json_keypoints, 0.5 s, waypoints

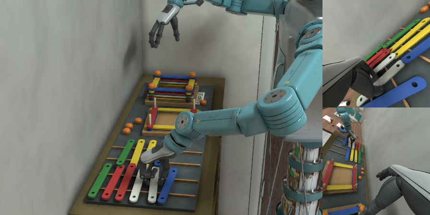R 524 -211 282, 1 0 -100, 64 77 0, 96, tips 15 -12 123, 21 106 124, 4 106 125. L 496 368 30, 1 0 -100, -100 -6 -1, 10, tips 15 -29 125, 15 -64 126, 6 -44 74. Base. Camera 317 1619 834, 11 -91 -41, -99 -12 -1
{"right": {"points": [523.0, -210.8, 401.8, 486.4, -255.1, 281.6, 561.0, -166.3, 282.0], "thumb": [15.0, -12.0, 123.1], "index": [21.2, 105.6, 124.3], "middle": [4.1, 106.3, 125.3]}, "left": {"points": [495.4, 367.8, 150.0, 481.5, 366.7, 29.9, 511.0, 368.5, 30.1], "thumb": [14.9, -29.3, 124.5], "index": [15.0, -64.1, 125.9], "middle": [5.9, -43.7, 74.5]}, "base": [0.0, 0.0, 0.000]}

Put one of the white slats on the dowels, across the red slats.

{"right": {"points": [523.2, -210.9, 401.8, 486.6, -255.2, 281.6, 561.2, -166.4, 282.0]}, "left": {"points": [495.4, 377.6, 150.1, 486.2, 377.0, 30.0, 506.2, 378.1, 30.2], "thumb": [16.3, -44.8, 119.2], "index": [17.2, -49.5, 120.6], "middle": [6.0, -43.9, 69.1]}, "base": [0.0, -0.1, 0.000]}
